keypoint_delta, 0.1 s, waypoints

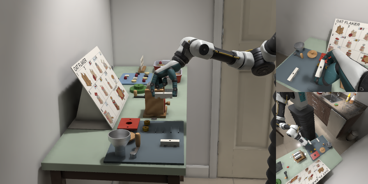R 83 453 1321, -6 86 -50, -99 0 12, 42, tips 15 7 124, 14 84 125, 6 45 63, -10 43 56, -22 42 51. Base. Camera 609, -1 32 95, 100 4 0

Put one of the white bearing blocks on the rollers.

R482468591484500502515500499t501523498i502477497m500500500r500499500l501500500 B500499500
